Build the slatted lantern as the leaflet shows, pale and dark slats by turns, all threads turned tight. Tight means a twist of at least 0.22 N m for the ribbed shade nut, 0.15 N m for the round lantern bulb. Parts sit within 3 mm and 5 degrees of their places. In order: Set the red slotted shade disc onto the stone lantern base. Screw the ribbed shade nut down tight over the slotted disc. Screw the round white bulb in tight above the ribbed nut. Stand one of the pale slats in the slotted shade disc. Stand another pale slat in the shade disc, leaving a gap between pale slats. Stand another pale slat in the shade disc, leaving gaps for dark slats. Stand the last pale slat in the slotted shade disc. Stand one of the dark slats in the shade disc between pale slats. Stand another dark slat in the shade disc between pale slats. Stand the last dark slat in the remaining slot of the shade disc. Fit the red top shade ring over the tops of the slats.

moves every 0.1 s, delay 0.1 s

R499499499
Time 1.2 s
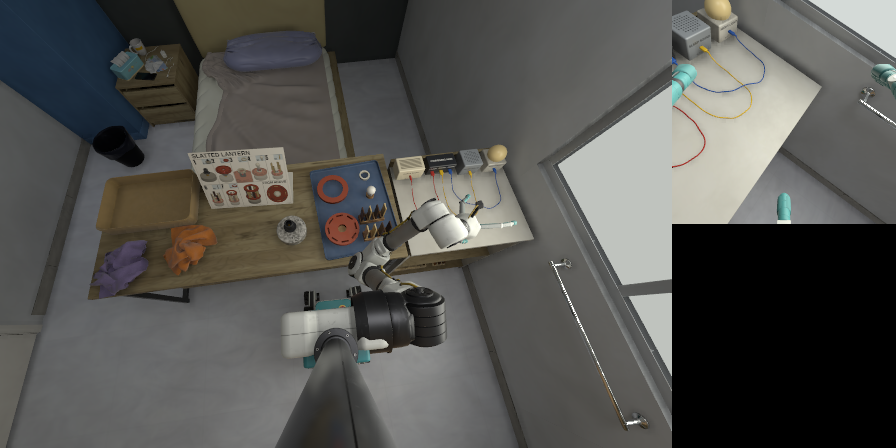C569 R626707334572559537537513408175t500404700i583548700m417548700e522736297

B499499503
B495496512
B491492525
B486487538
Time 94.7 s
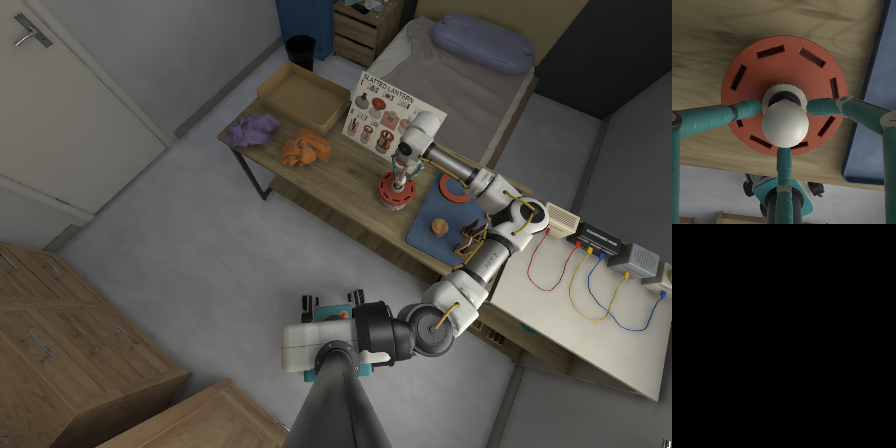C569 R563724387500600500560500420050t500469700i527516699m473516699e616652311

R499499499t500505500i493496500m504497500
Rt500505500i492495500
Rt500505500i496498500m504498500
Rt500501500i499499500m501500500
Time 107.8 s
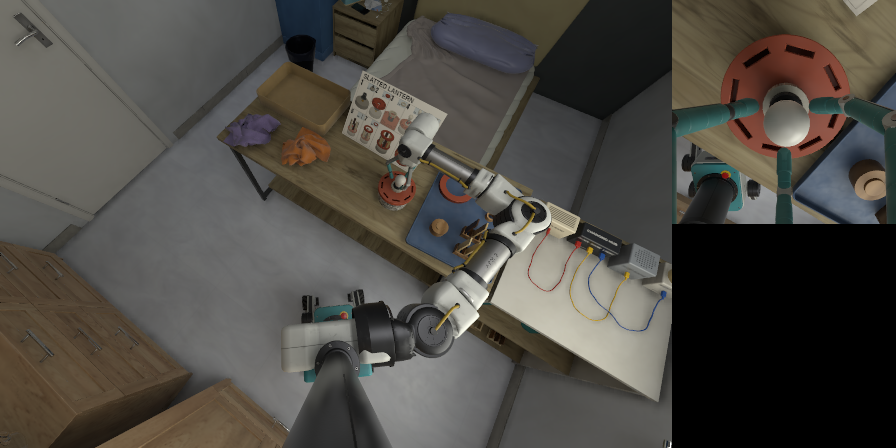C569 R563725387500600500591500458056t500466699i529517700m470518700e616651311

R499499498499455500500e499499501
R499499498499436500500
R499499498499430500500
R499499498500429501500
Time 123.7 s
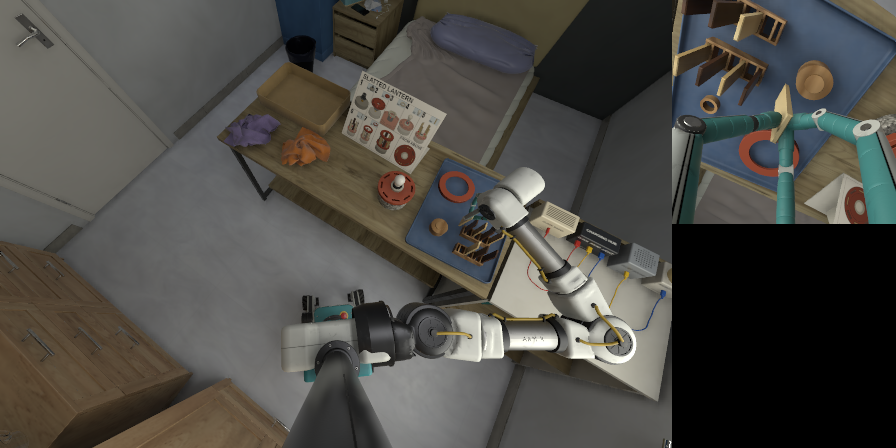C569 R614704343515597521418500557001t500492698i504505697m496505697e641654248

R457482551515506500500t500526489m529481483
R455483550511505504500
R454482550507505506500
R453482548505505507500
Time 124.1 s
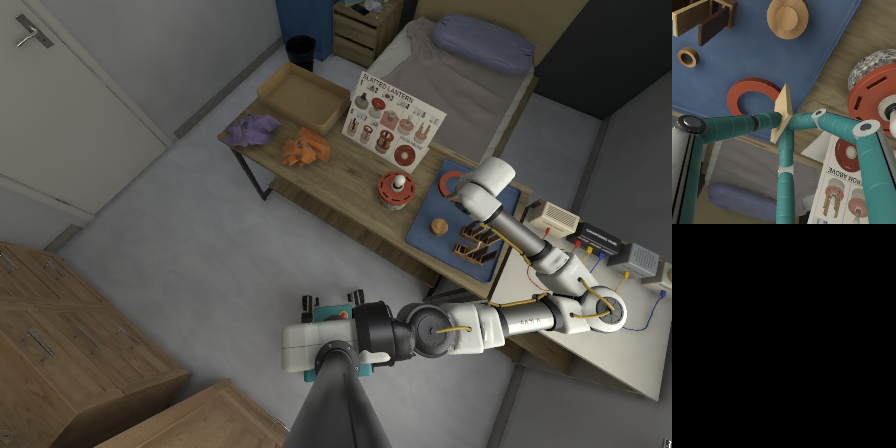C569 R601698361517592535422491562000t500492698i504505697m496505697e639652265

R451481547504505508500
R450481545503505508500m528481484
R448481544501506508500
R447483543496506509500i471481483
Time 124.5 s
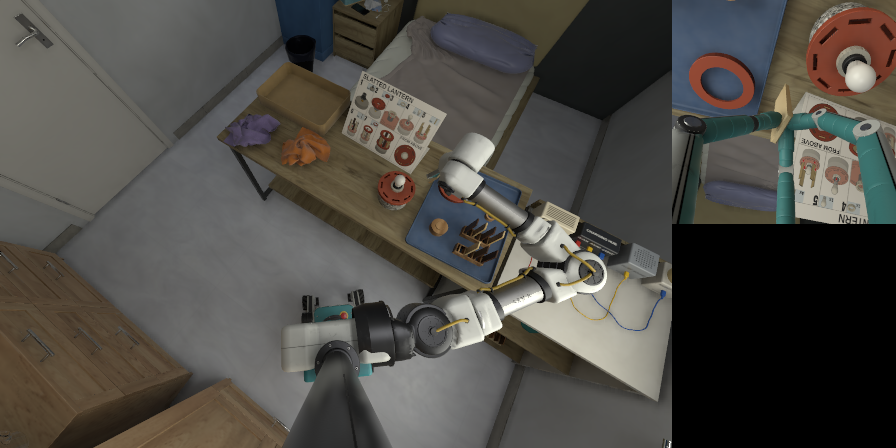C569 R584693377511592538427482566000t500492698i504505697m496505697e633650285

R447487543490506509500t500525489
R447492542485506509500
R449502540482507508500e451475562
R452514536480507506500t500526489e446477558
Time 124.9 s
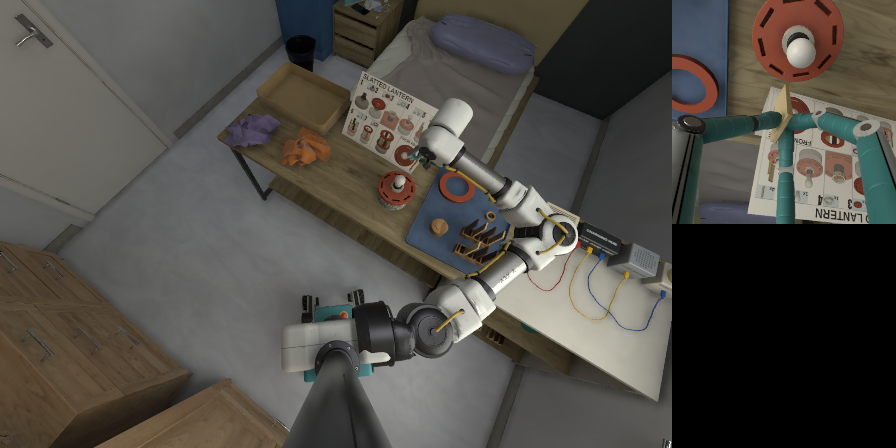C569 R567689390504597526434483573000t500492698i504505697m496505697e618646308

R460527530481507504500i470480482m529481483
R471540521484505503500
R482543513489503502500
R492536505m528481484
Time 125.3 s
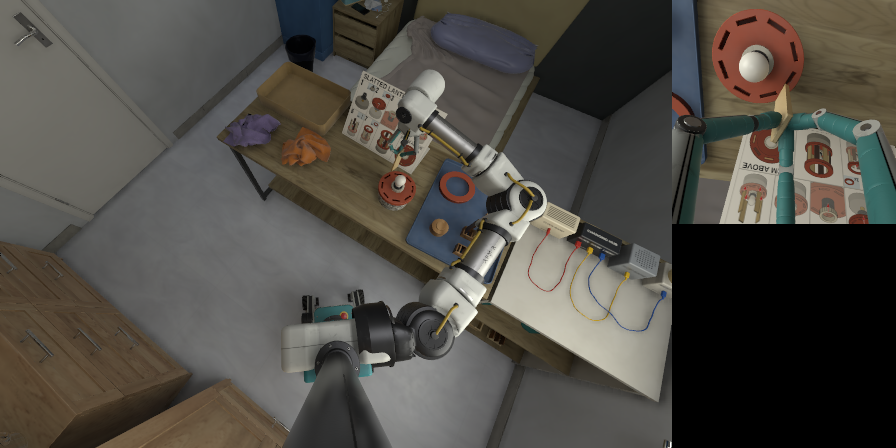C569 R555699398500600503440497580000t500492698i504505697m496505697e604643321

R497522500
Ri471481483
R499503498t500525489
hold
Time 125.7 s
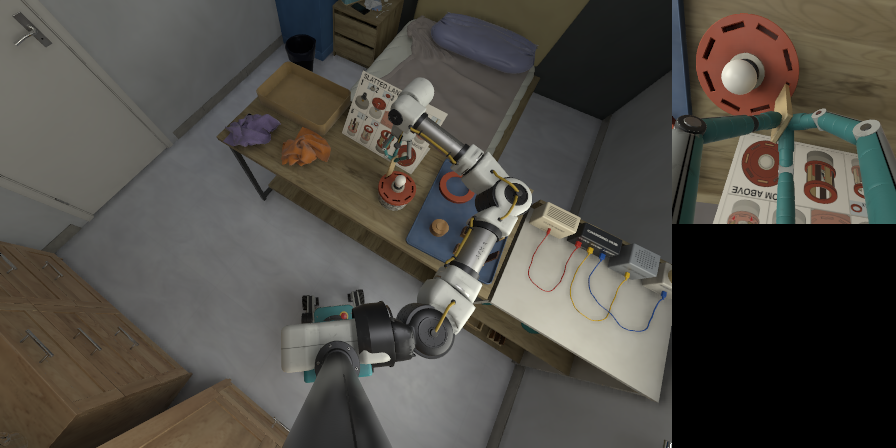C569 R553707399500600501441499580000t500492698i504505697m496505697e603646322

hold
Rt500526489
R499499499i470480482m529481483
R499501500499501500500
R498503501498501499500
R498504502497501499500m528481484
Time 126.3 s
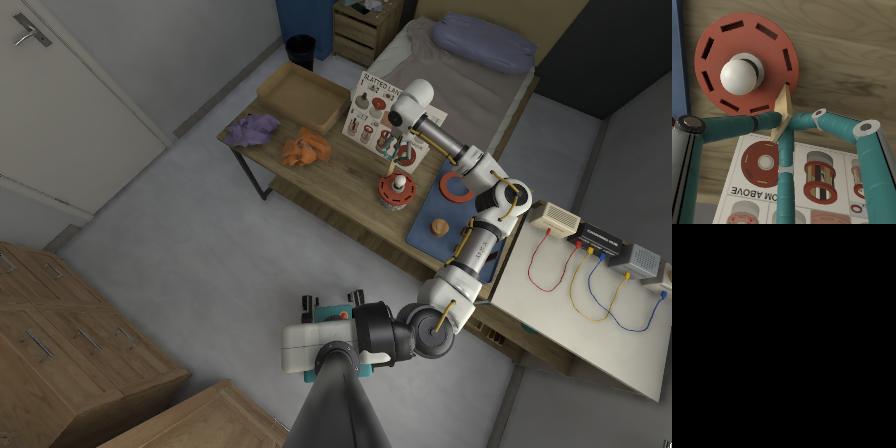C569 R553707399500600500441500581000t500492698i504505697m496505697e603646322

R497505503
R498505502t500525489i471481483
R499505500
R499505499
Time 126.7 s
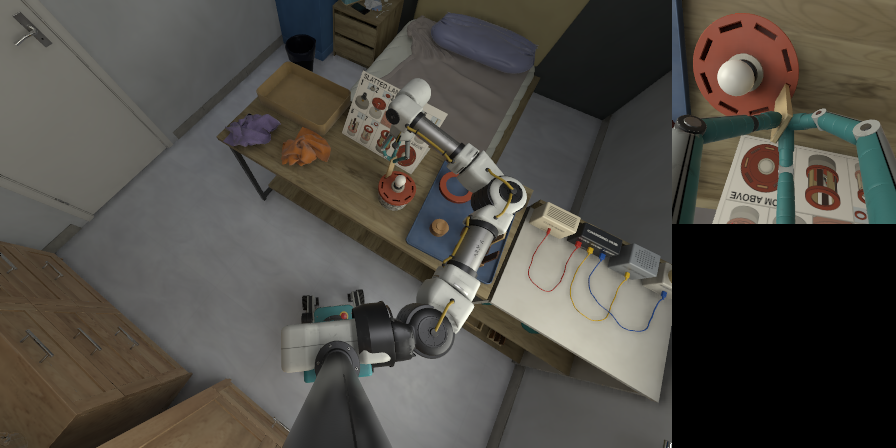C569 R553710400500600498442502581000t500492698i504505697m496505697e601647324

R499506498t500526489i470480482
R498506499m529481483
R497505501
R496504502
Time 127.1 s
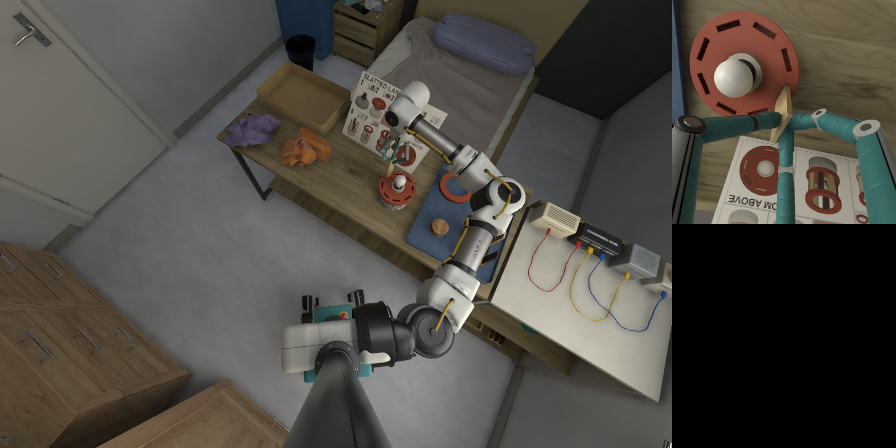C569 R553712400500600498442502581000t500492698i504505697m496505697e601648324

R496504503m528481484
R497505502
R498505501t500525489i471481483
R499504499
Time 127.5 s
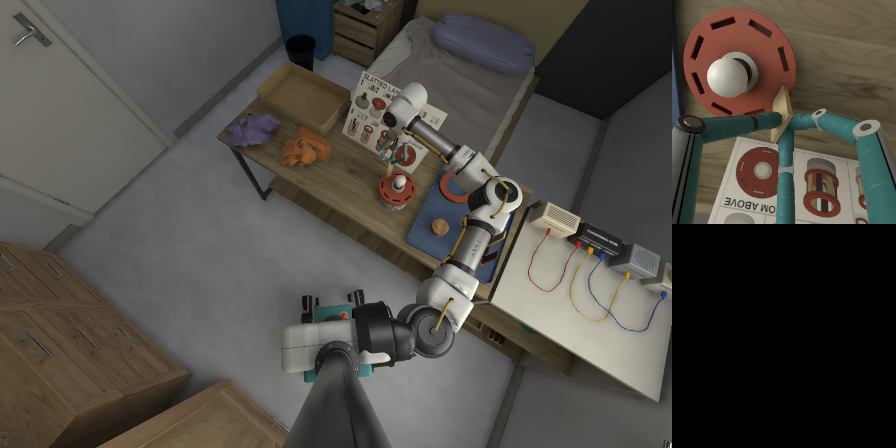C569 R552714401500600498442502581000t500492698i504505697m496505697e600649325

R499502499
R499499499t500526489i470480482m529481483
hold
hold
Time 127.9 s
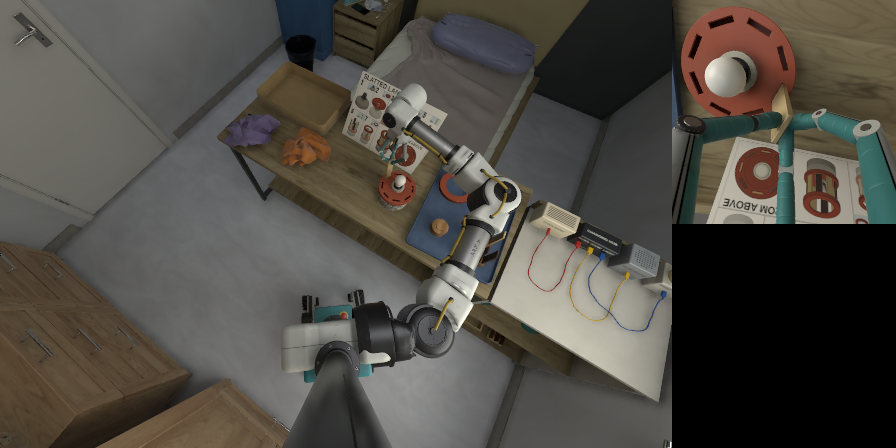C569 R552714402500600498442502581000t500492697i504505697m496505697e600649325

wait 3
Rt500522491i474483485m525483486
Rt500509497i489493495m511493495
Rt500499500i500500501m500500501
Rt500499500i501500500m499500500
Rt500499500i501500500m499500500
Rt500499500i501501499m499501499
Rt500497499i503501499m497501499
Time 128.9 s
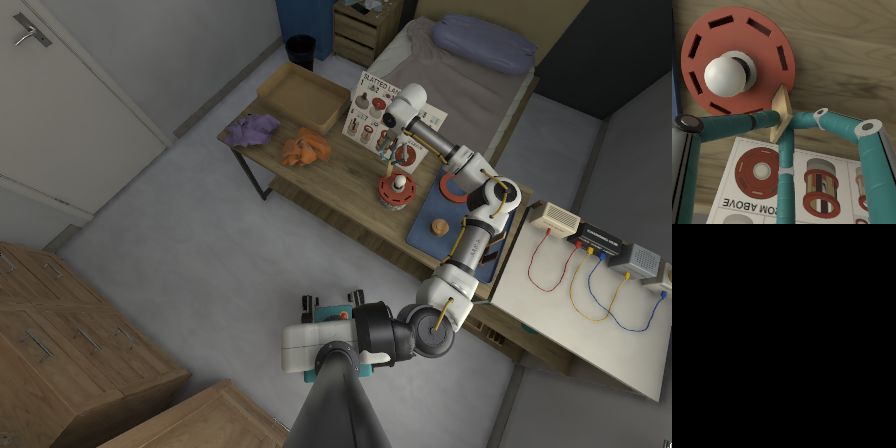C569 R552714402500600498442502581006t500489698i506506698m494506698e600649325

R499498498
Rt500498500i503501500m497501500
Rt500498502i505502502m496501502
Rt500498502i505501502m495501502
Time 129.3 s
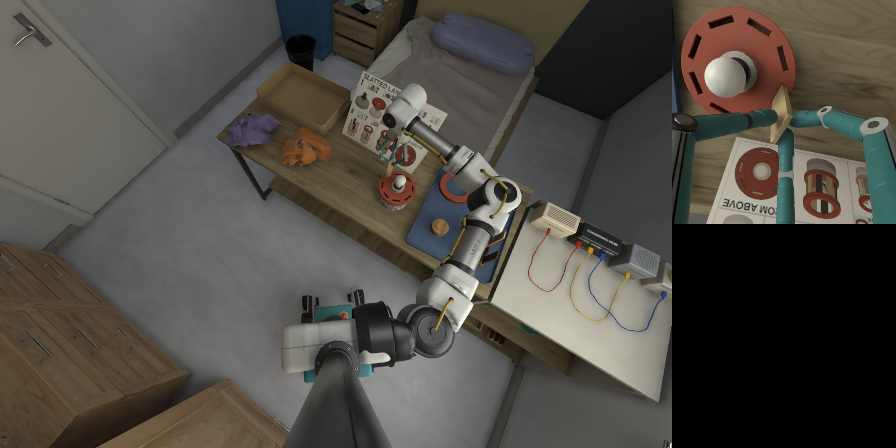C569 R552714401500600498442502581012t500486698i509507697m491507697e600649324

Rt500498501i504501501m496501502
Rm497501501
Rt500499500i502500500
hold
hold
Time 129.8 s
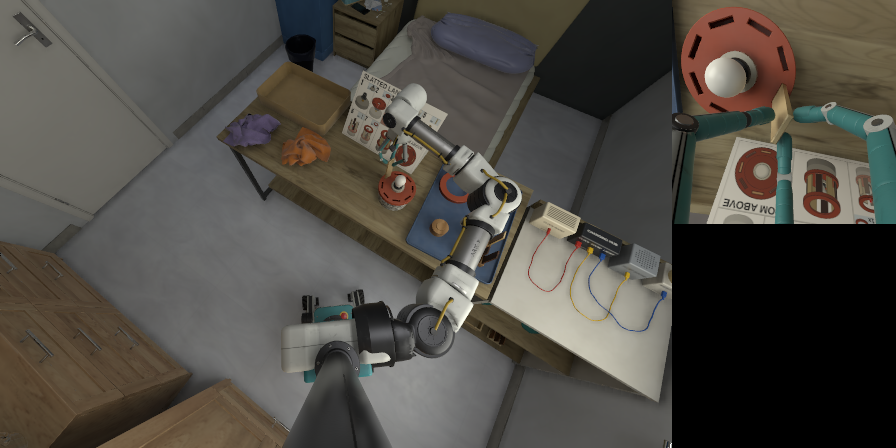C569 R552714401500600498442502581021t500483699i515508699m486509699e600649324

R499492499
R499483499t500498500i501501500m498500500
R500466498
R504454495502500500500t500499500
R519457483508498499500
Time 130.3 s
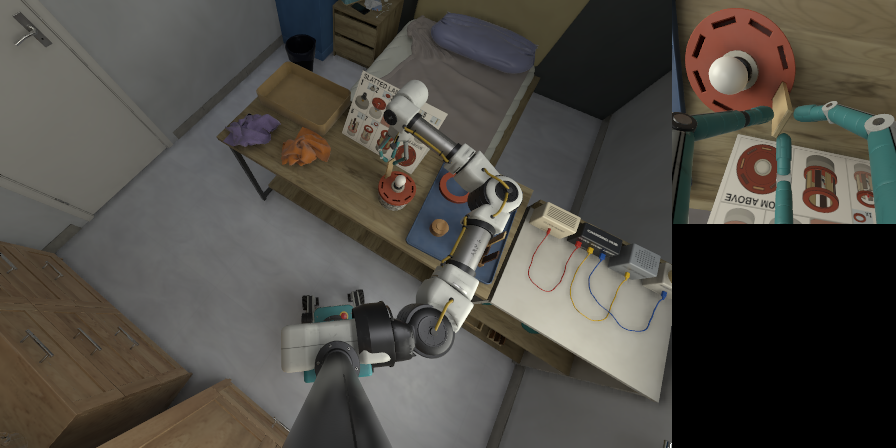C569 R552708401500600498442502581024t500481699i516509699m484509699e600646324

R536471471515496498500
R549489461520494496500
R553501457522493495500e567511429
R552508457522493492500
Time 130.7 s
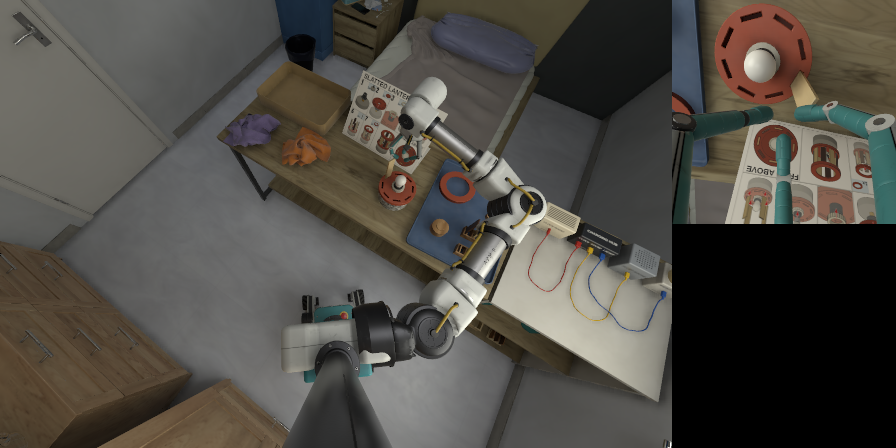C569 R564699394503599515438490578024t500481699i516509699m484509699e619647308

R551511457520493490500
R552511456515493490500
R554511456508493490500
R556511457502493490500
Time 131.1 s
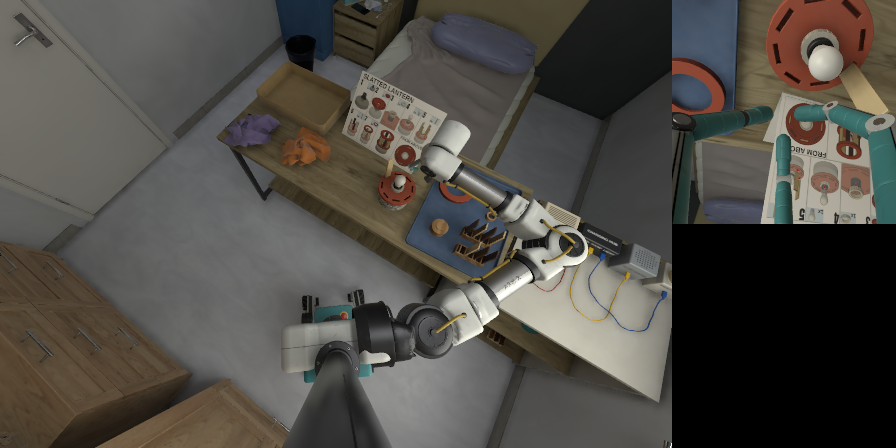C569 R582703382510592537430480569024t500481699i516509699m484509699e634651283

R556511458499493490500
R556511458497494490500
R557510457495494491500
R557510457492494494500
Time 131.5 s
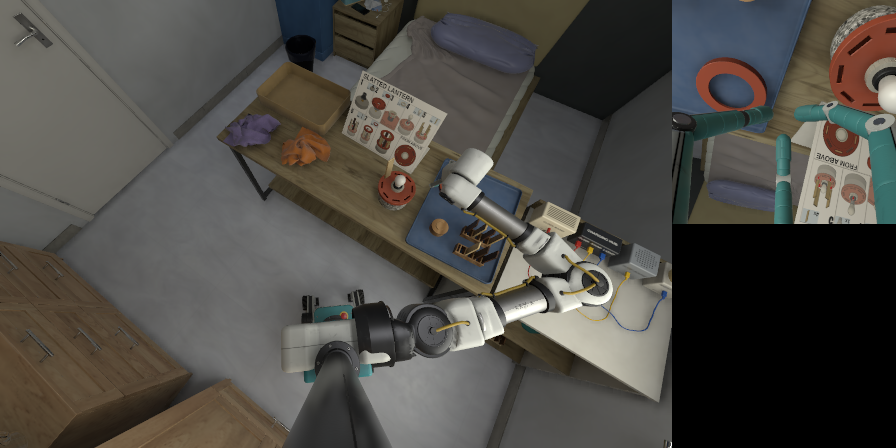C569 R602706369518591538423489563024t500481699i516509699m484509699e640653263

R558509459488493497500
R557509461483493501500
R556509462480493505500
R554510463479493509500e502503484
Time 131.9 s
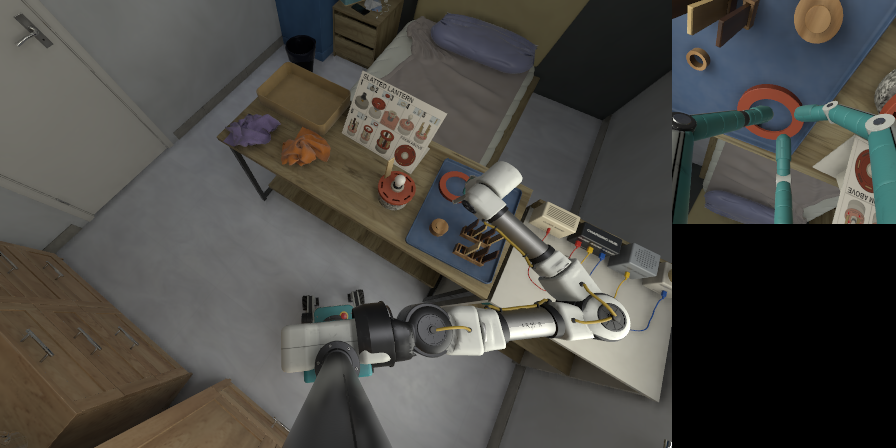C569 R621710355518595526418499558024t500481699i516509699m484509699e641653250

R553512464479493511500
R548518466483494512500
R542525470486495510500
R528526479492497507500
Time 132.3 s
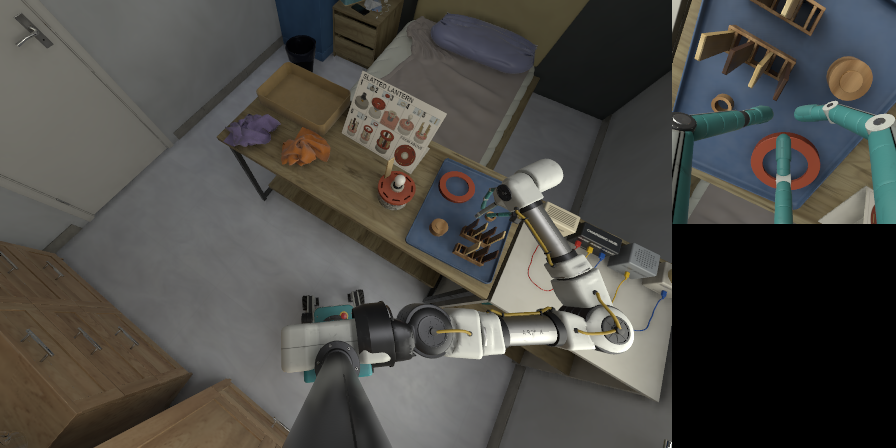C569 R636715344506600507414501551024t500481699i516509699m484509699e641654247

R515522488
R504513495
hold
hold
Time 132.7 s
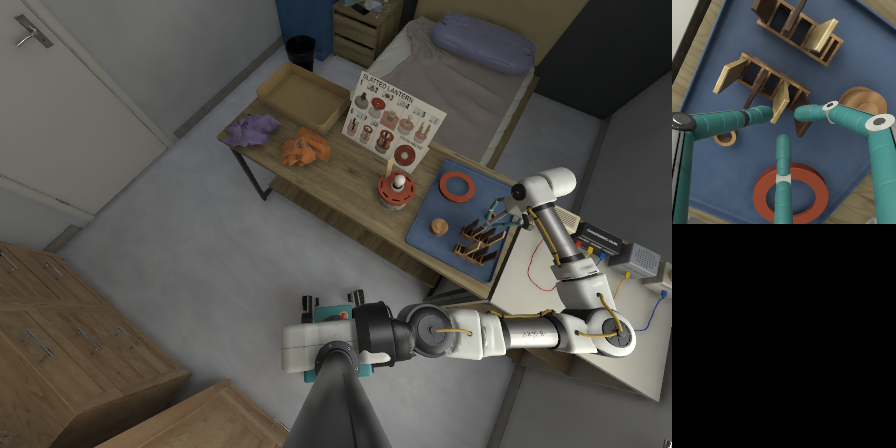C569 R643723338499600500413499549024t500481699i516509699m484509699e641654245

hold
R499503499
R500509499t500505499i494496498m506497498
R500515499t500501500i499499500m502500500
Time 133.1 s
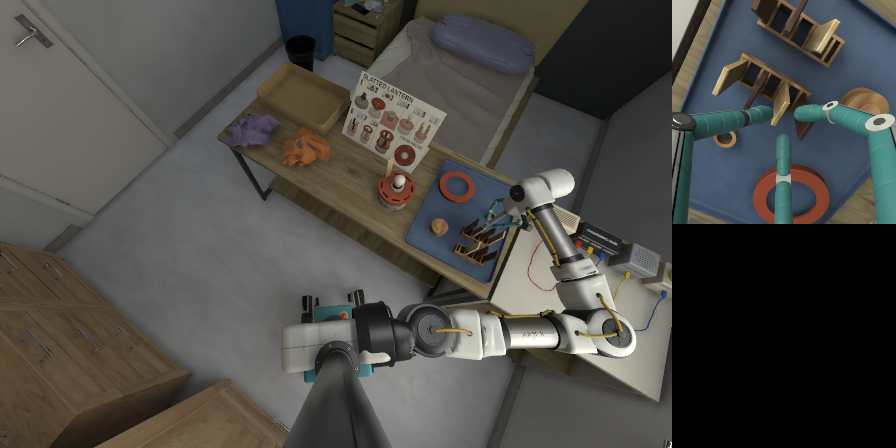C569 R643724338500600500413500549024t500482699i516509699m484509699e641654245

R500519500t500505498i493496498m507496498
R499518499t500512496i485492495m515491495
R499514499t500501500i498499500m502499500
R499508499t500495503i508504503m492504503
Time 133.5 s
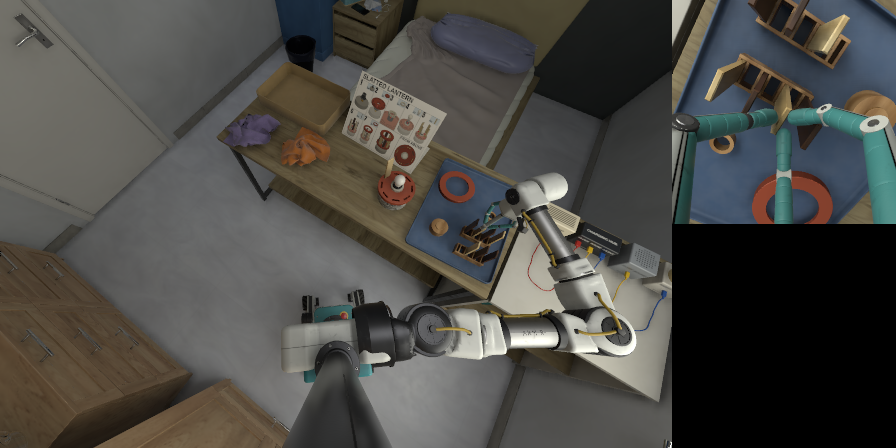C569 R643730338500600500413500549003t500489697i505504696m495504696e641654245

Rt500495503i511505504m490505504
Ri505503502m495503502
Rt500503500i498499500m502499500
Rt500507499i495497499m506497499
